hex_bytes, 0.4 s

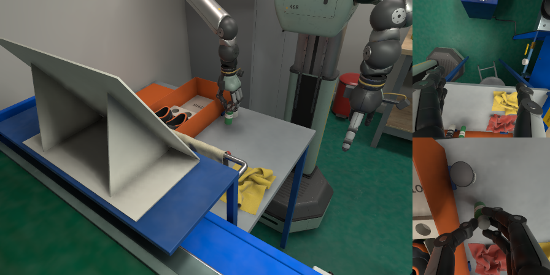R 62 606 988, 0 100 0, 82 0 -58, 16, tips 0 -13 144, 23 10 144, 0 20 147, -23 8 144. L 398 496 642, -1 100 1, -59 0 -81, 126, tips 0 76 145, 23 -74 147, 0 -74 147, -23 -74 147. Base. Camera 711, -3 61 79, 100 5 0

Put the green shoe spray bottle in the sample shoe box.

7EC7F054A7FB7FA62EFD98008008008007F57F38007EA7F6800800800800800800800800800000800800800800800800800800800800800800800800800
